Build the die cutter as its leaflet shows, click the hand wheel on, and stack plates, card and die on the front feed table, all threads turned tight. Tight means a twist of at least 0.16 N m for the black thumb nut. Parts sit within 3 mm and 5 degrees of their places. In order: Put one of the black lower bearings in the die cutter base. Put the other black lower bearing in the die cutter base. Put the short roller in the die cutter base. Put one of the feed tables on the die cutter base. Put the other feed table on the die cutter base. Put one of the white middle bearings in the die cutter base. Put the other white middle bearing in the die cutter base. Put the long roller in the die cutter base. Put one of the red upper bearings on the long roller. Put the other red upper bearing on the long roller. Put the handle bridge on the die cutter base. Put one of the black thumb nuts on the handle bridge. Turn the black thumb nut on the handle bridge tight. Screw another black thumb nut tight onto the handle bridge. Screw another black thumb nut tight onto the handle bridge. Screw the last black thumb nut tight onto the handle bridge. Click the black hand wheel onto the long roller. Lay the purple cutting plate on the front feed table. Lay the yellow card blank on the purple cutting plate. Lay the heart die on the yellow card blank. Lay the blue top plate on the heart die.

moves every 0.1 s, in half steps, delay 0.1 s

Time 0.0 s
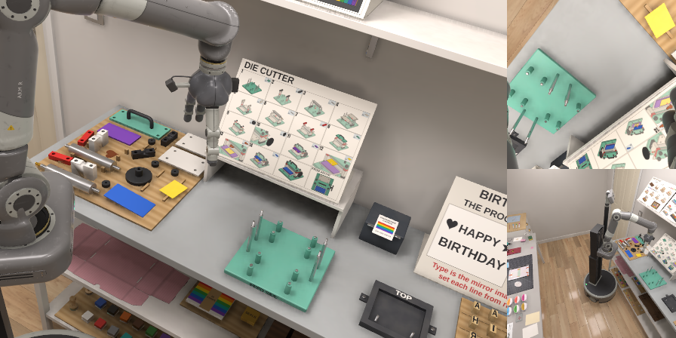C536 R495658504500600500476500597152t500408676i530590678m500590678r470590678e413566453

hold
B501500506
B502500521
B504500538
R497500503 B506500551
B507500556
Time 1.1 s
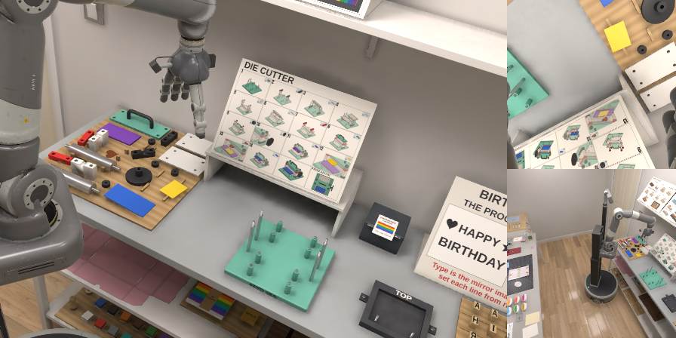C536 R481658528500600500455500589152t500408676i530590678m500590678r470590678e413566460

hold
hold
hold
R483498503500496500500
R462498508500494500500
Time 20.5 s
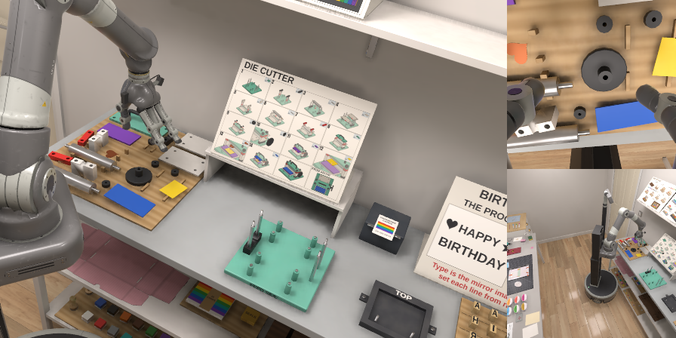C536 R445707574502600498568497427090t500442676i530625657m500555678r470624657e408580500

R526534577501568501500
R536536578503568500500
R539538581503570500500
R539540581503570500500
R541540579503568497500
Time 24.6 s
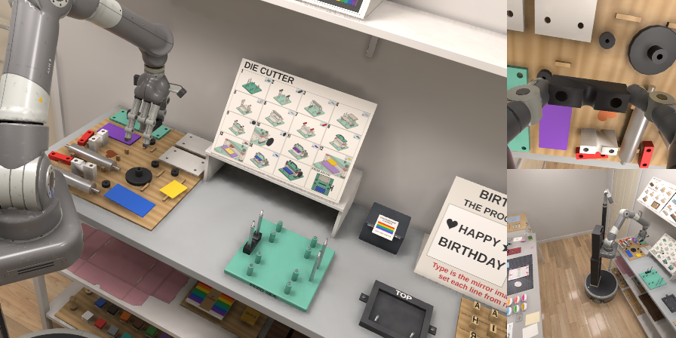C536 R453703577500600499466499406070t500450676i530597676m500543678r470599675e402586508

R563470416
R578486423
R586496427
R586500429
R587498431
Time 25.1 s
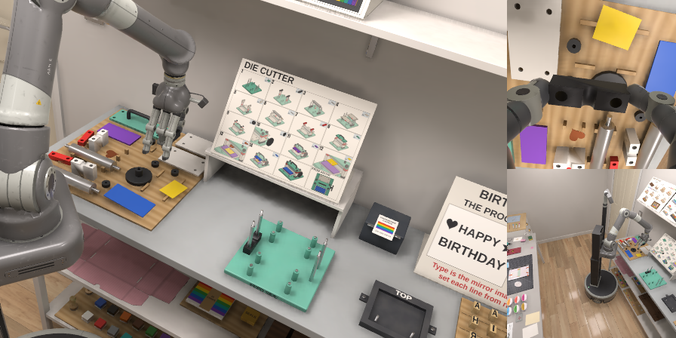C536 R473699555499600499466498406070t500450676i530595677m500543678r470598675e411580499

R587498431
R588500432
R588500432
R587498431
R587498431
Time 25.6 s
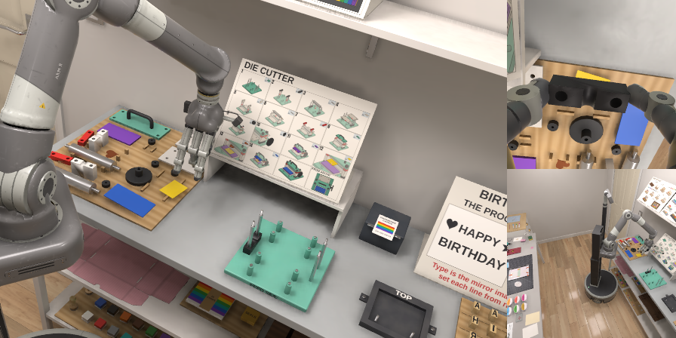C536 R498699536499600498466498406070t500450676i530595677m500543678r470598675e422581497

R587500431
R586500432
R586500432
R587500431
R588500432
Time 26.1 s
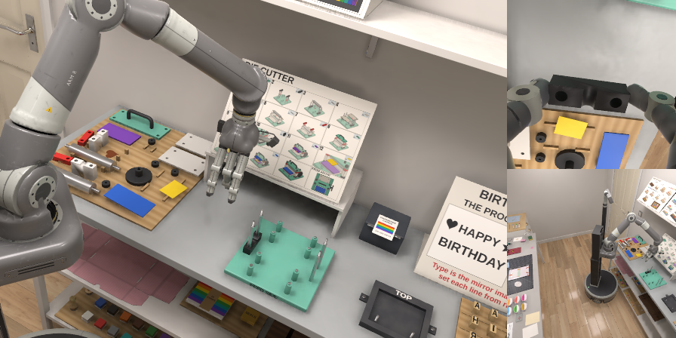C536 R522699516499600498466498406070t500450676i530595677m500543678r470598675e437585496

R587500431
R587500431
R587498431
R586498432
R586500432
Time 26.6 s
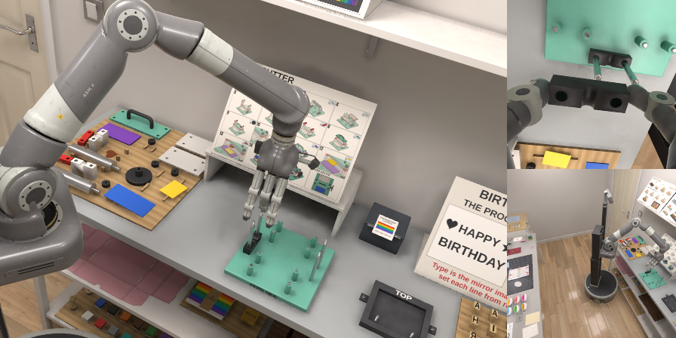C536 R548699495499600498466498406070t500450676i530595677m500543678r470598675e455593493

R587500431
R587500431
R586502432
R584508434
R576514440
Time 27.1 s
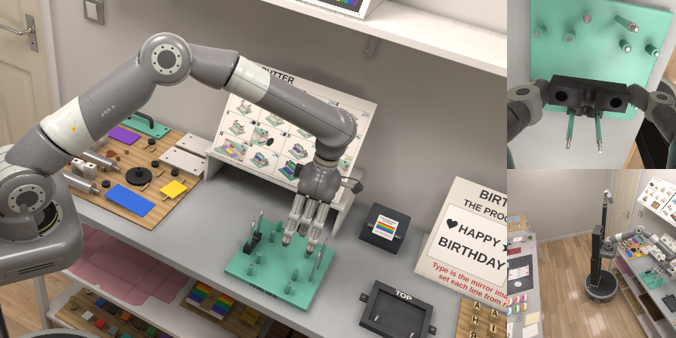C536 R570700477499600498466497406070t500450676i530595677m500543678r470598675e475607483

R554522457
R529524478
R508514494
hold
hold
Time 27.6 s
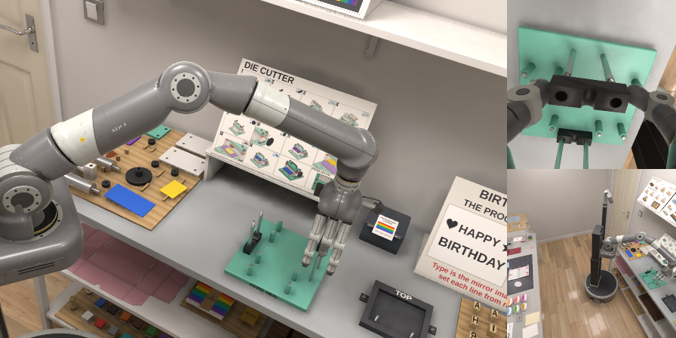C536 R578704471499600498466498406070t500450676i530595677m500543678r470598675e482614479

R501498501
hold
R500500500
R499500499500502500500
R499502499501504499500
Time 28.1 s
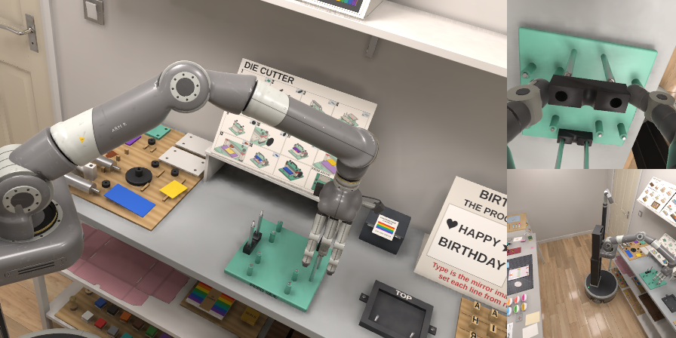C536 R578704471499600498466498406070t500450676i530595677m500543678r470598675e482614479

R500506497500504497500
R501506499
R500508500
R499510499
R499510499
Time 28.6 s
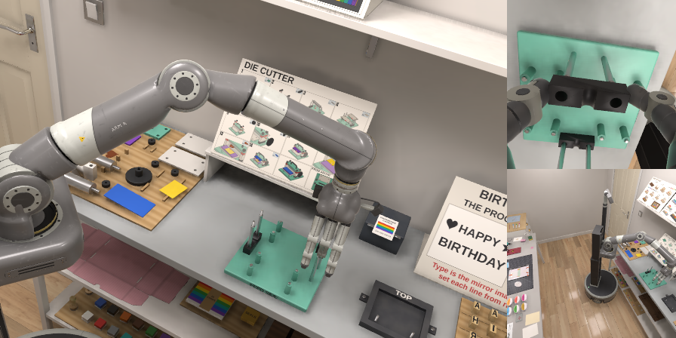C536 R578707471501600498464498407070t500450676i530595677m500543678r470598675e482614480

R500508500
R500510500
R500510500
R500508500
R500508500
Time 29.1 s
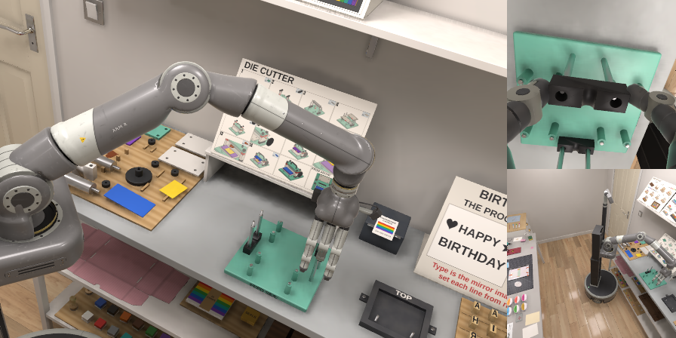C536 R578709471500600498464498407070t500450676i530595677m500543678r470598675e482615480

R500508500
R500508500
R500508500
R500506500
hold
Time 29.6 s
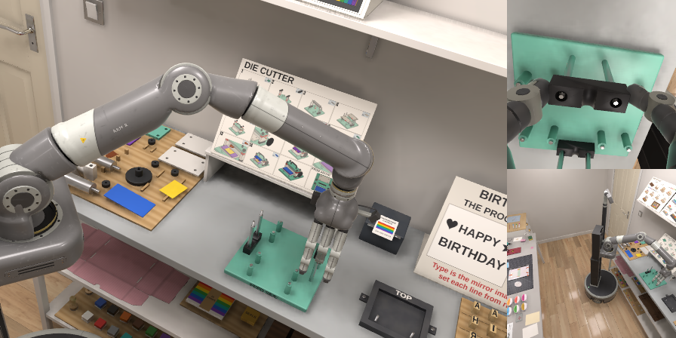C536 R578712471500600498464498407070t500450676i530595677m500543678r470598675e482616480

hold
R500512500
R500528500
R501546499
R500556500
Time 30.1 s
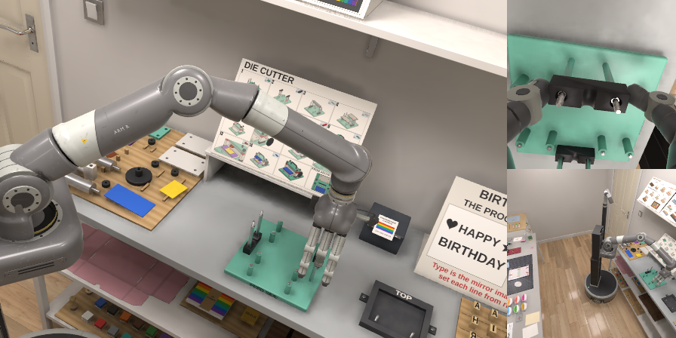C536 R578717471500600498464498407070t500450676i530595677m500543678r470598675e484618480

R500560500
R500560500
R500552500
R499542499
R500526500
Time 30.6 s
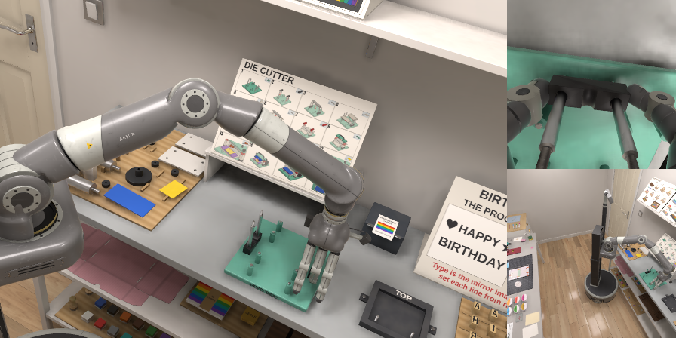C536 R578733471500600498464498407070t500450676i530595677m500543678r470598675e487625481

R500514500t500514499m500479496r500499500
R500506500t500505500m500493499
Rt500499500m500501500r500501500
Rt500498500m500502500r500501500
Rt500497500m500502500
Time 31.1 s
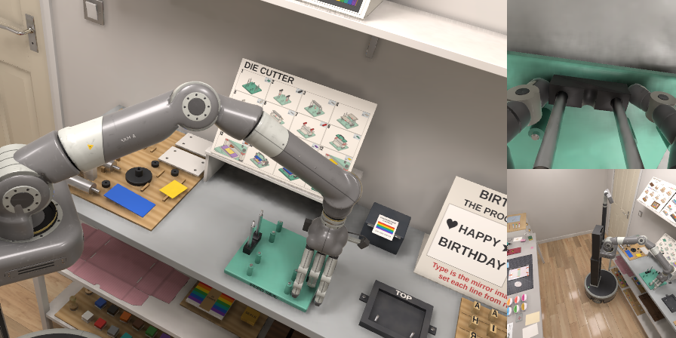C536 R578734471501600498464498407074t500448676i530595677m500546678r470599675e487626481

R500502497t500496500m500503500
Rt500493500i500515492m500508500r500513492
Rt500493500i500520488m500507500r500515491
Rt500494500i500521487r500516490
R499500499t500495500i500516489r500514490
